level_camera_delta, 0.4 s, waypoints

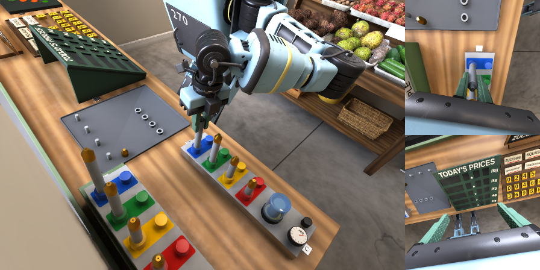R -381 201 837, 0 100 0, -69 0 72, 110. L 47 434 431, 0 100 0, 85 0 52, 18. Base. Camera 575, 9 73 67, 99 -12 0

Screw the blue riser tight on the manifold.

R500499500500500500500 L500500500500501500512 B499500500
